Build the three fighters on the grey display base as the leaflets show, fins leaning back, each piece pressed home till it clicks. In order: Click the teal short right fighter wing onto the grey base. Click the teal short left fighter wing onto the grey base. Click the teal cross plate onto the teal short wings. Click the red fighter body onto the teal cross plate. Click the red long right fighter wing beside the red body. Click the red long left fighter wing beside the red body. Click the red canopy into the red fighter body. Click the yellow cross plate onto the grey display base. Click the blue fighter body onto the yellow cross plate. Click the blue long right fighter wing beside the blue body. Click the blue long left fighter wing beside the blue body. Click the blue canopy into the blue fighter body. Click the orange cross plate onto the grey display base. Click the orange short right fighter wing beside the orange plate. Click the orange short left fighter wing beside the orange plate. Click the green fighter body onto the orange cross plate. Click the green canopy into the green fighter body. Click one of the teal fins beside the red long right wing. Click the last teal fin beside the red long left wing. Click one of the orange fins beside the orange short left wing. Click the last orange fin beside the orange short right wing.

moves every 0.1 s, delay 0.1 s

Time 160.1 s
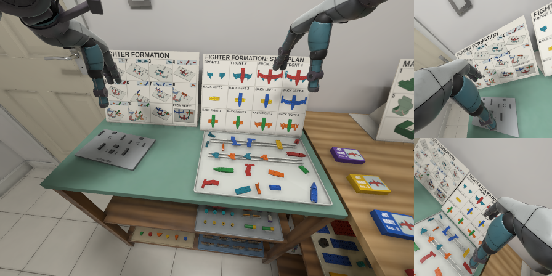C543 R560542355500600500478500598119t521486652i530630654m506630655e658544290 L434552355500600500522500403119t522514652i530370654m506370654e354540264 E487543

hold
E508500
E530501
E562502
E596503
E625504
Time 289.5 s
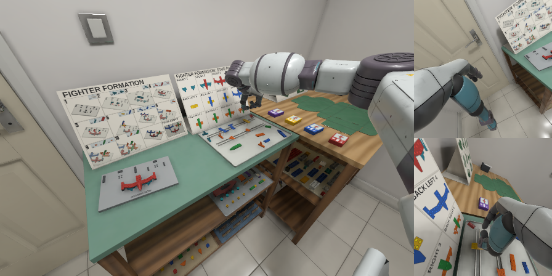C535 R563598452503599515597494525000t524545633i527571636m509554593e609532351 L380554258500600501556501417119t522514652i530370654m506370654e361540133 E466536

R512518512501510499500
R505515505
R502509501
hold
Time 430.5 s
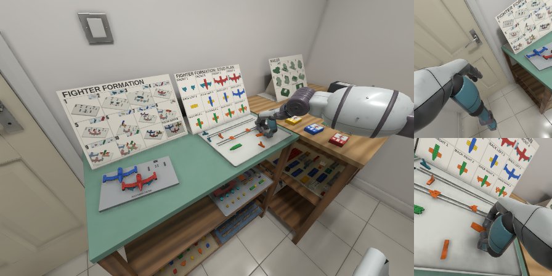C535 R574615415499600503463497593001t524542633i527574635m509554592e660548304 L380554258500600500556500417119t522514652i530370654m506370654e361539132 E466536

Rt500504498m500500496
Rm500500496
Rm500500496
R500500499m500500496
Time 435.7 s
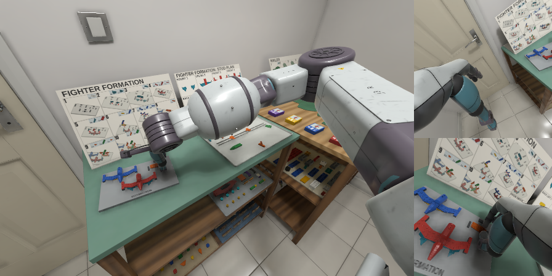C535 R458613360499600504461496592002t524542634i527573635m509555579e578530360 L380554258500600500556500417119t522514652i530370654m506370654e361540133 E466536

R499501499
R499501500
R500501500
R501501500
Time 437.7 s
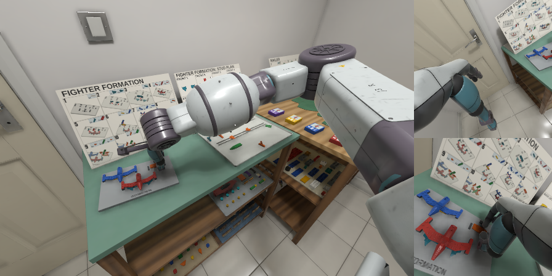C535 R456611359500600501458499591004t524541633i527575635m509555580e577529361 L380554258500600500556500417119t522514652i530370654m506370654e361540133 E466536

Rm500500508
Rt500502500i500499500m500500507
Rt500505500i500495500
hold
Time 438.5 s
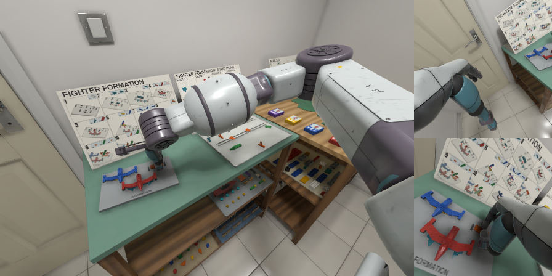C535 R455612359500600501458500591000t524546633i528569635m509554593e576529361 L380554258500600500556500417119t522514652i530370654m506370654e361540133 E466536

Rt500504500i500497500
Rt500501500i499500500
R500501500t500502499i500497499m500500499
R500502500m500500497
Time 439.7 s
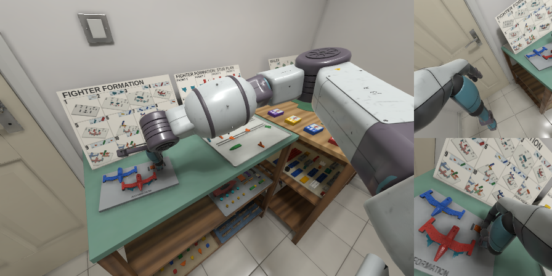C535 R455613360499600501458499591000t524549632i528564634m509554586e576531361 L380554258500600501556501417119t522514652i530370654m506370654e361540133 E466536

Rm500500496
Rm500500497
Rm500501497
hold
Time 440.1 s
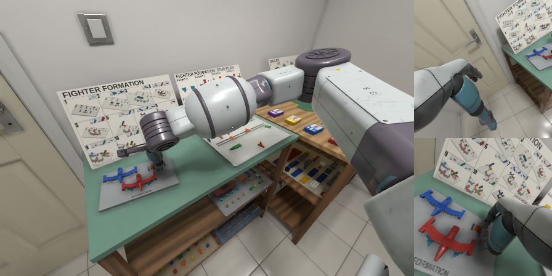C535 R455613360499600501458499591000t524549632i528564633m509554581e576531361 L380554258500600501556501417119t522514652i530370654m506370654e361540133 E466536

Rm500501498
R500506499m500501499
R500501499
R500498499t501503499i500498500m500500503
R500495499t500499500i499504501m500500507e498492499
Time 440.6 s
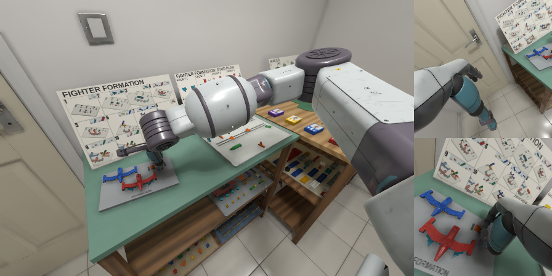C535 R455613359500600501458499591000t524549632i528564634m509556579e577531361 L380554258500600500556500417119t522514652i530370654m506370654e361540132 E466536

R500488500t500496501i499507501m500497511 Le500500500
R501481501i499507501m500498510
R508479503499502500500m500499505e511490497
R513471508499504502500m499501504e519485494 Le501497499
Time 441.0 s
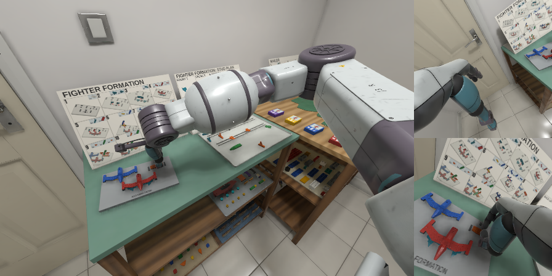C535 R456608359500600500458500591000t524546633i527571635m509553590e577529361 L380554258500600500556501417119t522514652i530370654m506370654e361540133 E466536

R527474515499507503500t500496500i500504500e532491491
R539481521498511504500t500495500i499505500e545501489
R546488525498514505500e551506486
R548493527498516506500e549508484
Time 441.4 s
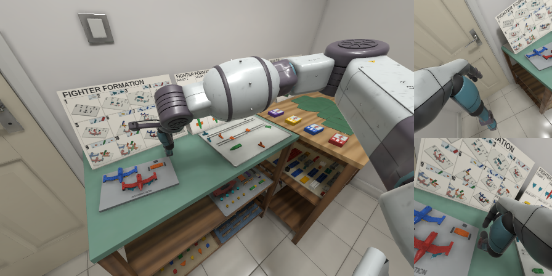C535 R468598366495600499469500595003t524542633i527575636m508554593e590526357 L380555258500600501556501417119t522514652i530370654m506370654e361541133 E466536

R549499526498518506500e548511482 Le499502502
R548498527499519507500e546512481
R549502526499520507500e545512479
R549500526500521508500
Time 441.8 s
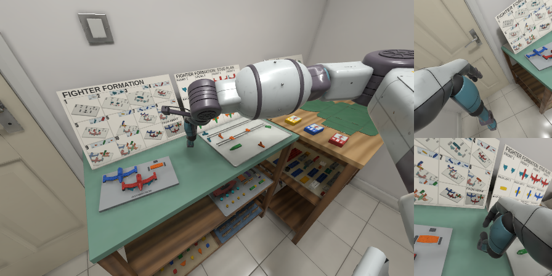C535 R488597377484599499495500600005t524540633i526577636m508554593e611530350 L380555258500600501556501417119t522514652i530370654m506370654e361540132 E466536

R549501525501522508500
R547500524501521508500
R546501524502521508500e531510479
R546501524503521508500e528508478
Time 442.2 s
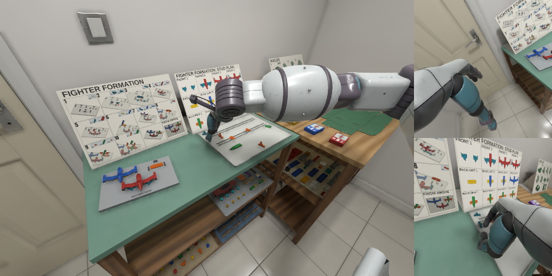C535 R507596388473596506525501597005t524540633i526577636m508554593e627535340 L380554258500600501556501417119t522514652i530370654m506370654e361540132 E466536

R547501524503522507500e526508479
R548501524503522507500e524509479
R548501525504521507500
R548501525505520506500
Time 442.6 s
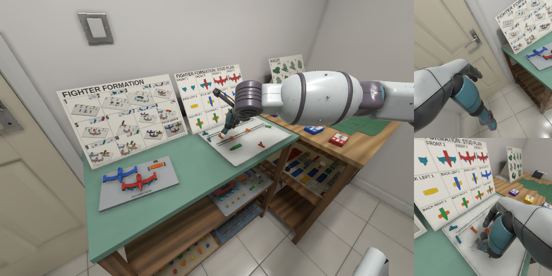C535 R527597398466592520554502584005t524540633i526577636m508554593e639539331 L380554258500600501556501417119t522514652i530370654m506370654e361540132 E466536

R548502525505519505500
R546502525505517504500
R544507523505515504500
R541511522504513503500
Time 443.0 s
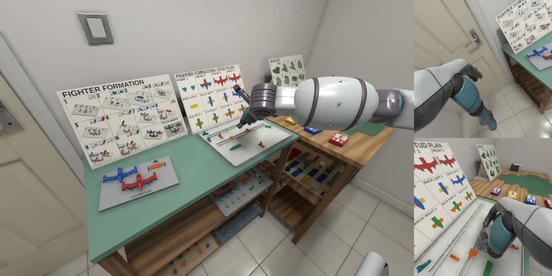C535 R547597409466587535573502568005t524540633i526577636m508554593e647542323 L380554258500600501556501417119t522514652i530370654m506370654e361540132 E466536

R533518517503510502500
R522521512503507501500
R511521506
R504516502
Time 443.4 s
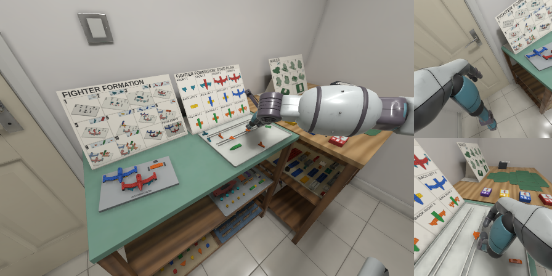C535 R559605416468585542581502558005t524540633i526577636m508554593e651544318 L380554258500600500556501417119t522514652i530370654m506370654e361540132 E466536

R501510500500501500500
hold
hold
hold
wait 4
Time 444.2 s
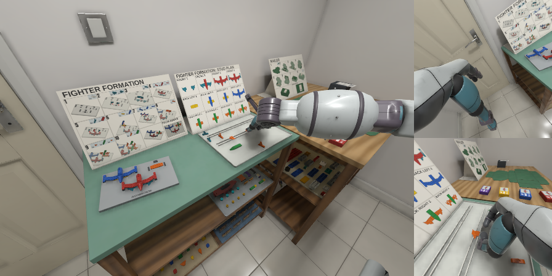C535 R560608416468585543582502557005t524540633i526577636m508554593e651545318 L380554258500600500556500417119t522514652i530370654m506370654e361540132 E466536

hold
R498502503
R496505505
R494508507
R493509507
R495508506
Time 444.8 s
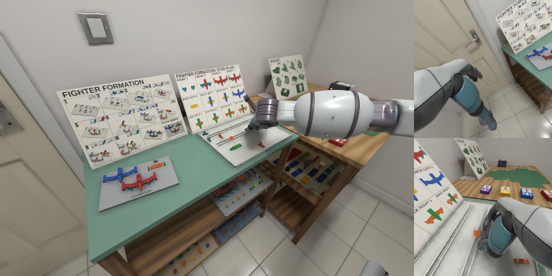C535 R558610418468585543582502557005t524540633i526577636m508554593e649545321 L380554258500600500556501417119t522514652i530370654m506370654e361540133 E466536

R498506504
R499504502
R498503501
hold
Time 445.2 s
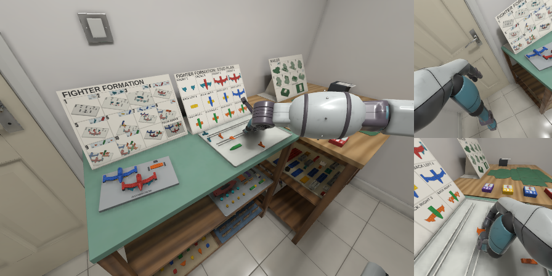C535 R557613420468585543582502557005t524540633i526577636m508554593e647545323 L380554258500600500556500417119t522514652i530370654m506370654e361540133 E466536

hold
Rt500504500i500498500
Rt500507500i501495500
Ri501495500
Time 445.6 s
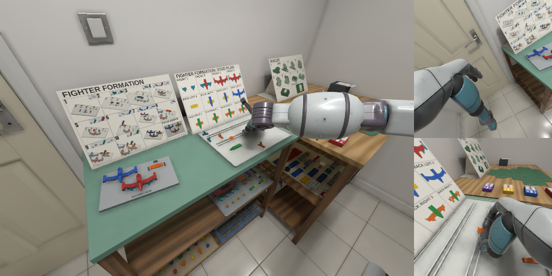C535 R556613420468585543582502557004t524541633i526577636m508554593e647545323 L380554258500600500556500417119t522514652i530370654m506370654e361540132 E466536

Ri501494500
Rt500500498i500498498m500500499
Rt501502497i501496497m500500497
Rt501504497i501496497m501499496
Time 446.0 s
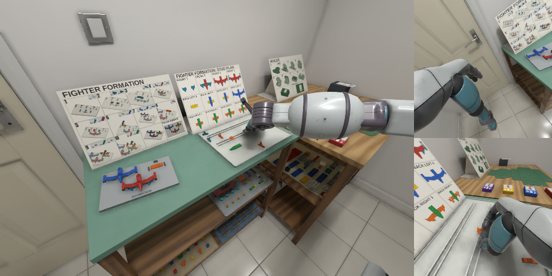C535 R557613420468585543582502557000t524544634i527574637m508554593e647545323 L380554258500600500556501417119t522514652i530370654m506370654e361540133 E466536

Rm501500496
Ri500496498m500500496
Rm500500496
Rm500500496
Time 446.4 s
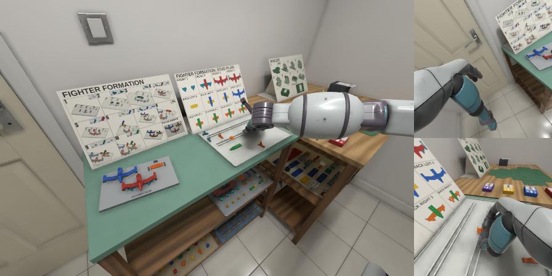C535 R556613420468585543582502557000t524543633i527574636m509554588e647545323 L380554258500600500556500417119t522514652i530370654m506370654e361540132 E466536

R500499500
R500492500m500500496
R498484499
R492475495500498500500m500500496
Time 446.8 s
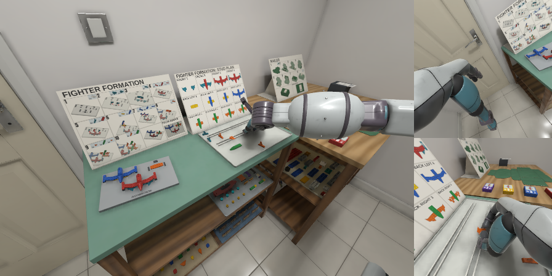C535 R556612420468585543582502557000t524543633i527574636m509554584e647545323 L380554258500600500556500417119t522514652i530370654m506370654e361540132 E466536

R485471491500495500500
R473473484499492500500
R463479478499489500500m500502498e494493506 Le500501500
R455487474499487500500e492493510
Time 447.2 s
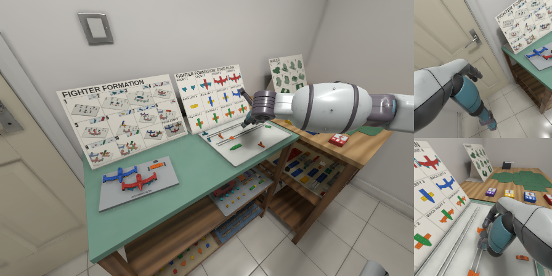C535 R550601416466585541578502562000t524543633i527574636m509554580e647544323 L380554258500600500556500417119t522514652i530370654m506370654e361540133 E466536

R453491473500485501500e491495510
R453497471499483501500e492497509
R453499472499481501500e491496509
R453500472499480501500
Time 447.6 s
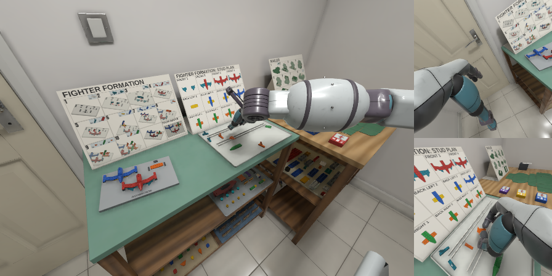C535 R531597405458585532564502577001t524543633i527574636m509556579e643541327 L380554258500600500556500417119t522514652i530370654m506370654e361541133 E466536

R452500472499480501500
R452500472498479501500
R452501473498478501500e486495513
R452500473499478501500e484492514
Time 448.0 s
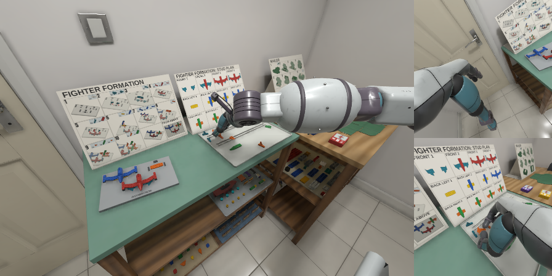C535 R510597392451585518539504592001t524543633i527574636m509556579e638540332 L380554258500600500556500417119t522514652i530370654m506370654e361541133 E466536

R452499473499479501500
R452500473499479501500
R451501473498479501500
R451500473498480501500e473494519
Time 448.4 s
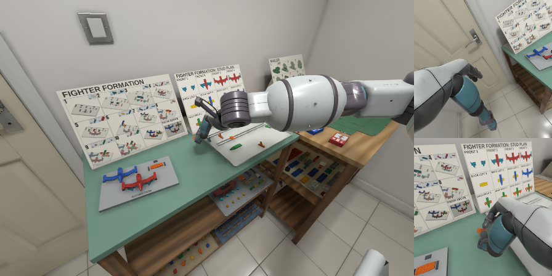C535 R490597380448585501510505599001t524543633i527574636m509556579e630537339 L380554258500600500556500417119t522514652i530370654m506370654e361541133 E466536

R451500472499481501500e469491520
R451500472499482501500e465491521 Le500498498
R451502473499484501500e461493521
R452506474499486501500e460496520 Le500498498
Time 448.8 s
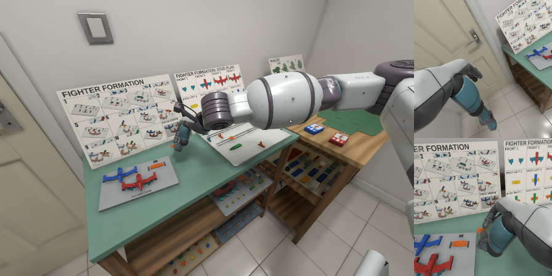C535 R470597368450585485483507598001t524543633i527574636m509556579e617534347 L380554258500600500556500417119t522514652i530370654m506370654e361541133 E466536

R456513475499488500500e460501519
R466518481499491501500e467504514 Le500496497
R478525487499494501500
R488520494
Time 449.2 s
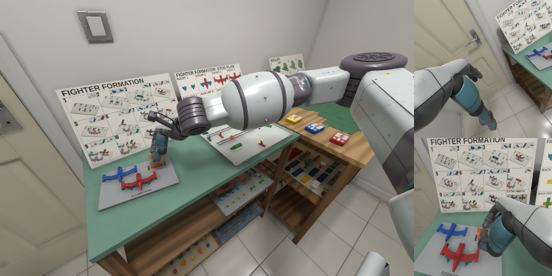C535 R453601357453585476466508594001t524543633i527574636m509556579e601533354 L380554258500600500556500417119t522514652i530370654m506370654e361540133 E466536

R497520498
R500510501500500500500
R500504501500500500500
R500500500
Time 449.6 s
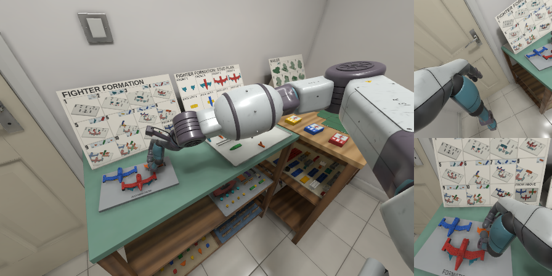C535 R449609356453585474463508593001t524543633i527574636m509556579e597537356 L380554258500600500556500417119t522514652i530370654m506370654e361540133 E466536

hold
hold
hold
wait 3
R500503501501498501500
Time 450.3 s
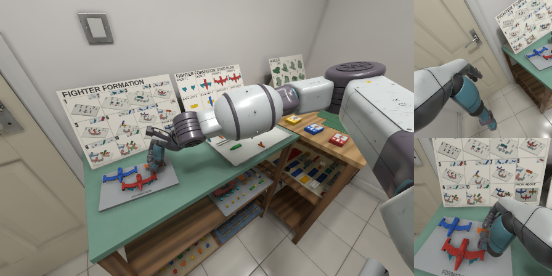C535 R449609356453585474463508593001t524543633i527574636m509556579e597537356 L380554258500600500556500417119t522514652i530370654m506370654e361540133 E466536

R500505502501496501500
R500506502
R500504501
R500504500
